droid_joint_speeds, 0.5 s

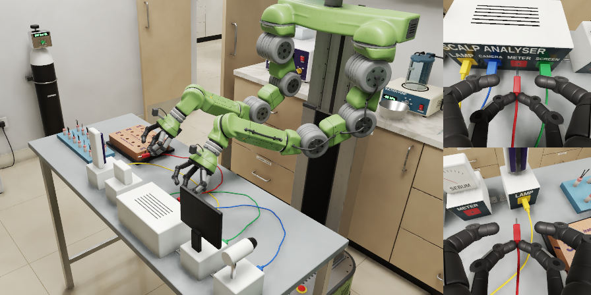R joints 10 -24 69 73 152 85 -110, 614 -308 97, 70 -19 -69, -25 -97 0, 44, tips 18 -30 131, 18 30 131, -18 8 143, -18 -9 143. L joints -31 2 52 57 132 84 -82, 655 -41 71, 72 1 -69, 2 -100 1, 44, tips 18 30 130, 18 -30 130, -18 -8 144, -18 8 144. Torso joints 666. Base. Camera 1301 811 799, -60 -64 -47, -74 67 3

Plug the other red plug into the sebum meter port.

[0.00, 0.00, 0.00, 0.00, 0.00, 0.00, 0.00, 0.65, 0.000, 0.000, 0.000, 0.000, 0.000, 0.000, 0.000, 0.000, 0.000, 0.000, 0.000, 0.000, 0.03, 0.11, -0.09, -0.09, 0.06, -0.10, 0.03, 0.65, 0.000, 0.000, 0.000, 0.000, 0.000, 0.000, 0.000, 0.000, 0.000, 0.000, 0.000, 0.000, 0.000, 0.000, 0.000, 0.000]
